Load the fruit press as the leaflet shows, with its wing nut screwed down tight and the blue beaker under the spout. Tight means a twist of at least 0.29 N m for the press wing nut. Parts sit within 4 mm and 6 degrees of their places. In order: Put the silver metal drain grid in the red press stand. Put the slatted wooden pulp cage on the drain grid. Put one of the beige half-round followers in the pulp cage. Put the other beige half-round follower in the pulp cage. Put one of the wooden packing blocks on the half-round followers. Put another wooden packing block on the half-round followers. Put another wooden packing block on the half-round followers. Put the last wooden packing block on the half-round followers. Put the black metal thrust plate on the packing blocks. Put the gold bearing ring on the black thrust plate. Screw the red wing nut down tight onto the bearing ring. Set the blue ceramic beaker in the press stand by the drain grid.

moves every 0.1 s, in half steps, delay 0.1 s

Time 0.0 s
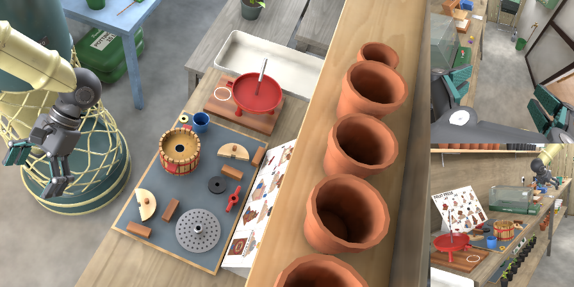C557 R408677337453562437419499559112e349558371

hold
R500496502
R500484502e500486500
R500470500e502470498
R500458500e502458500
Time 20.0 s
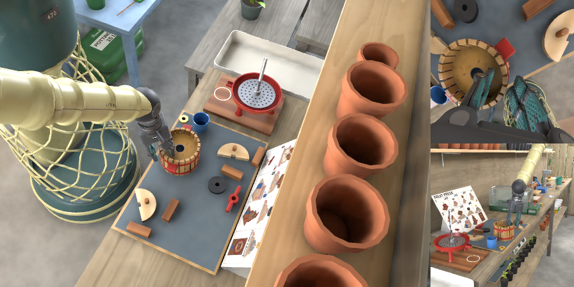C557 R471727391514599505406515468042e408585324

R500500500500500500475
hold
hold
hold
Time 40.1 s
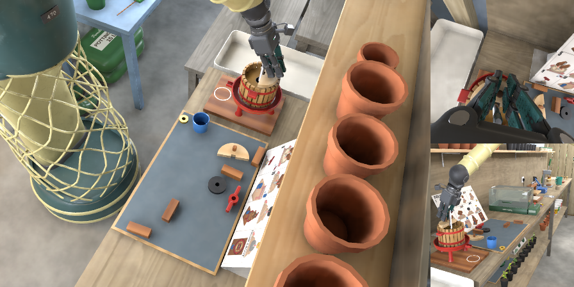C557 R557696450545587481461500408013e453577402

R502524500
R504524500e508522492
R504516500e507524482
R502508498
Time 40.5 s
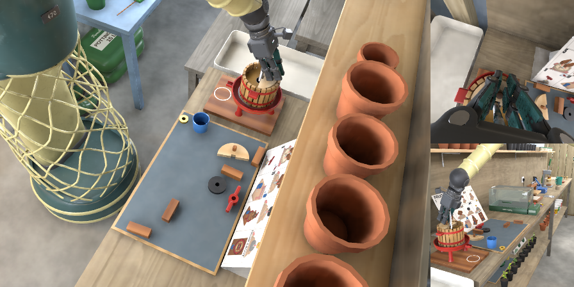C557 R557700450544588481461500408013e454579402

R500504498
hold
hold
hold
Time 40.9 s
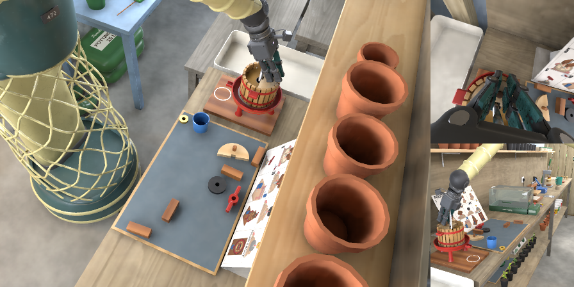C557 R558701450545587481461500408013e455581400

hold
hold
R500502500502502504500
R500502500506504510500
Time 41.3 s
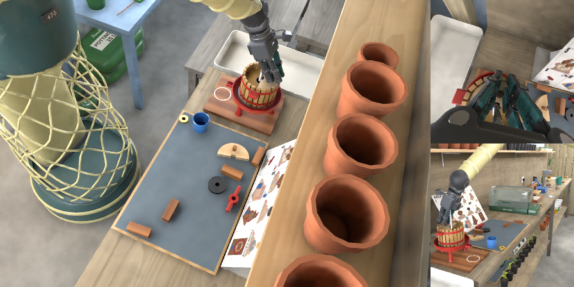C557 R558701450545587481461500408013e455581400

R502502500506504512500
R502500500504502510500
R500500500
hold
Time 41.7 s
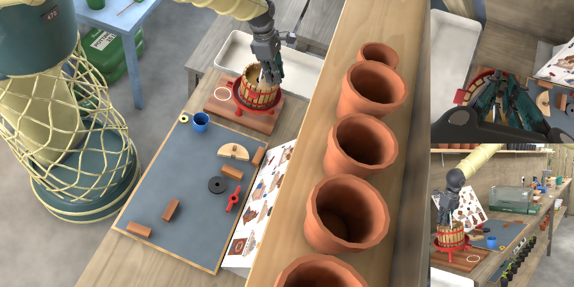C557 R558702450537591483459500409013e456585398

hold
hold
R500500500
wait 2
R500500500500500500510
hold
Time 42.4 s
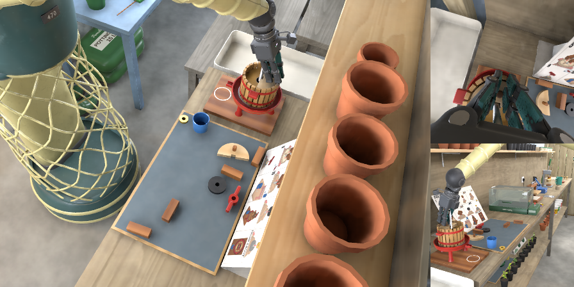C557 R558702450537591483459500409013e456585398

hold
hold
hold
hold
R500490500
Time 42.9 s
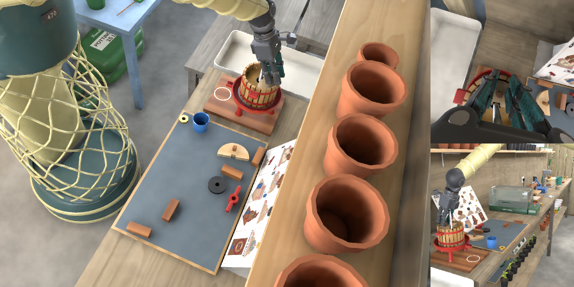C557 R558702450537591483459500409023e456585397

R500480500
R500474500
R500478500
R500488500
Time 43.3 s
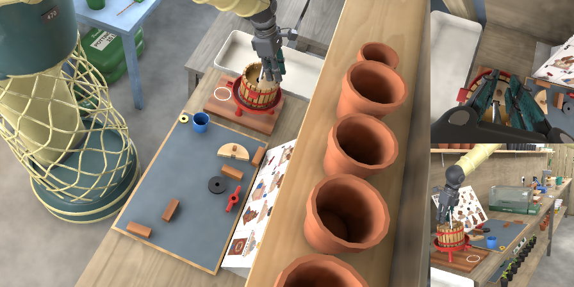C557 R558698449537591483459500409023e455583397

hold
hold
R500482500500502500515
R498462498e490484490
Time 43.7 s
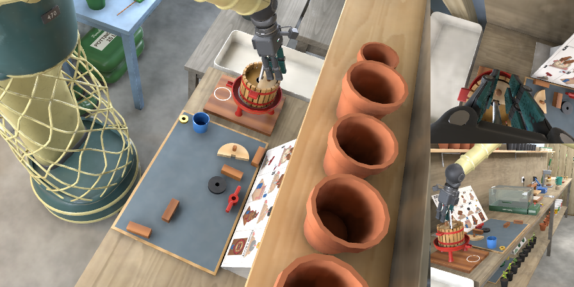C557 R558697449537591483459500409023e455582397

R490442488502510504500e485476479
R481436471504520508500e479470475
R468458449509536514500
R455496428513552521500
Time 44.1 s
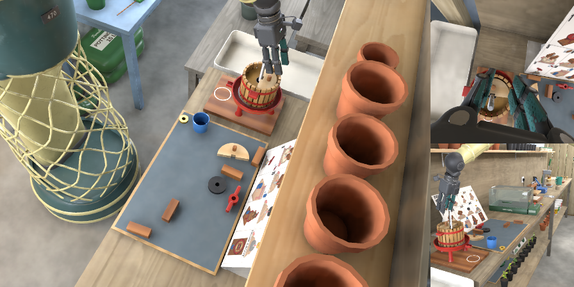C557 R555685445532593481449500414038e451577394

R451534420515558521500
R451560420517560519500e494532438
R451572422519558517500
R451574426521556515500
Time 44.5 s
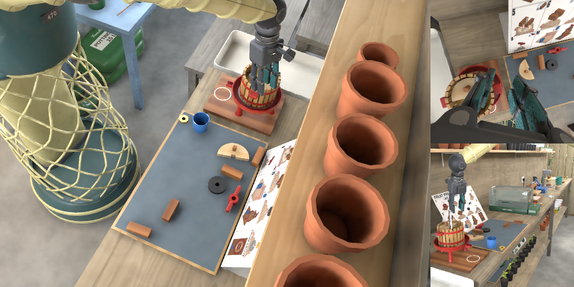C557 R544693428511598485417500444038e449579382

R455574432522554511500
R458576438522552509500
R464578445520550505500e483546429
R468582453520546503500e484552433
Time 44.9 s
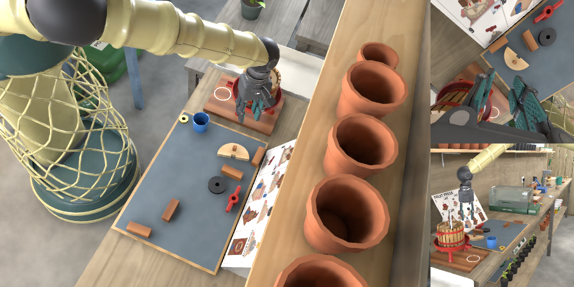C557 R536707415501600498403500477038e446587367

R475580467518540503500e490552450
R483576479514534501500e495548466
R490558492510524498500
R496538500506514498500
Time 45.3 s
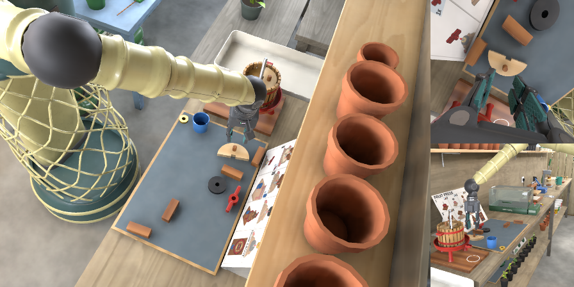C557 R530725407500599511400500508038e444598356

R498518502502506500500
hold
hold
hold
hold
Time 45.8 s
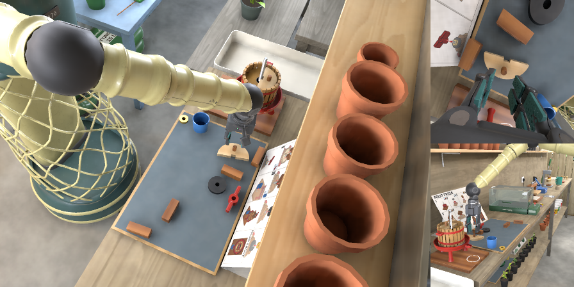C557 R530730407502599514401500515038e444602355

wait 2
R502514500
R504530500
R504534502
R502526500
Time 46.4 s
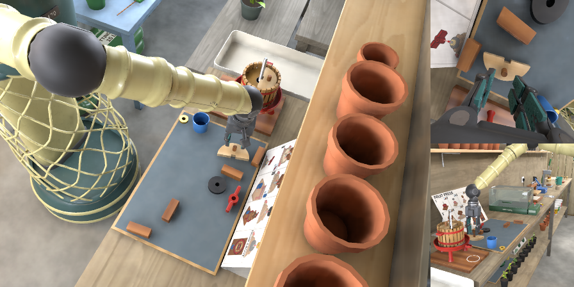C557 R530734407501599514401499515038e445604355

R500514500
hold
hold
hold
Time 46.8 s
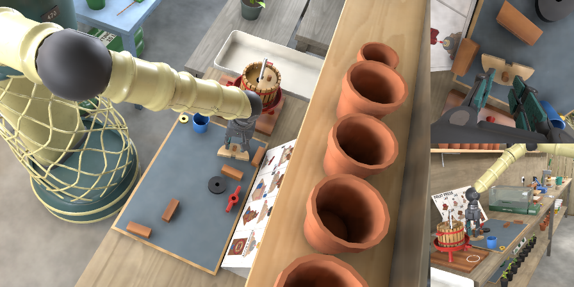C557 R530737407502599514401499515038e446606356

hold
R500498500500500500462
hold
hold
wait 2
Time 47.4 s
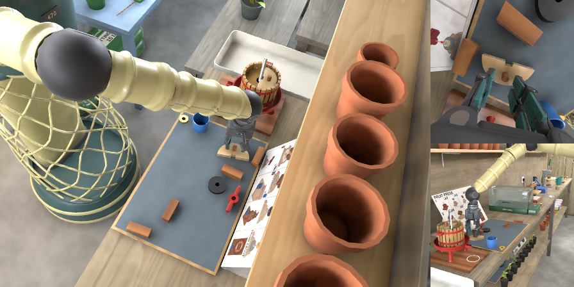C557 R531737407502599514401499515038e446606356

hold
hold
hold
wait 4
R500482502500498500500
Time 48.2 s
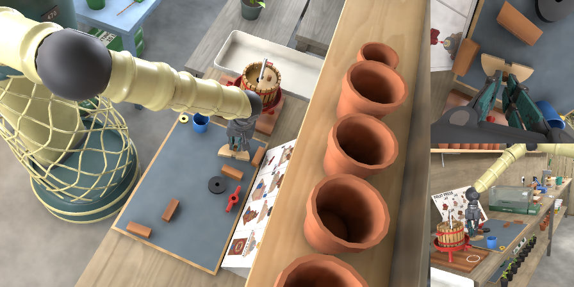C557 R531737407502599514401500515013e446606356

R498460504
R496432508500494500500e482460489
R493412514500490500500e478452489
R489402526500480500500e478446495
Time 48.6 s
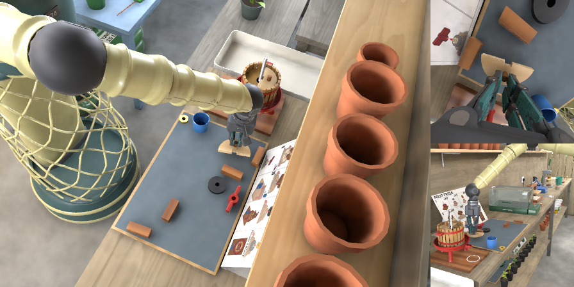C557 R530729408502599514401500513013e444601355

R483400539500470502500e480448499
R476402553500460502500
R472410565502452502500
R465420579502442502500
